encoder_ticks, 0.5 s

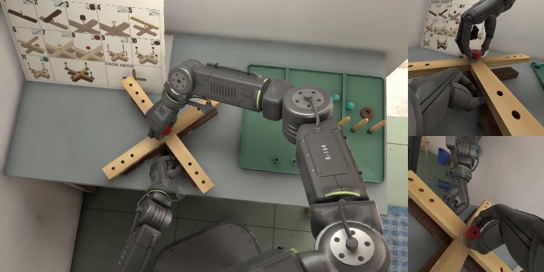R joints 57 24 -85 65 107 -60 -84, 485 -53 98, -2 3 -100, -33 94 3, 23, tips 13 22 104, 20 57 105, 5 58 105, -8 33 52, -18 33 47. L joints -1 13 -47 90 -20 -28 92, 403 -52 33, 15 -68 -71, -98 -20 0, 0, tips 15 -33 104, 14 -44 104, 6 -37 61, -8 -34 55, -18 -33 49. Torso joints 856. Base. Camera 187 -37 1130, 23 -10 -97, -40 -92 0
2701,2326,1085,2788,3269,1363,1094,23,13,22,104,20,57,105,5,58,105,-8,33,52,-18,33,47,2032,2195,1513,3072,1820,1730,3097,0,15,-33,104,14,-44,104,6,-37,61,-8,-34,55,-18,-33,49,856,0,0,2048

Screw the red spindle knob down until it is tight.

2687,2455,1009,3065,2791,1689,1990,9,14,36,100,19,50,103,5,49,102,-8,34,48,-17,34,44,2035,2193,1512,3064,1821,1729,3096,0,13,-32,104,13,-46,105,6,-37,60,-8,-34,55,-18,-33,49,855,0,0,2048
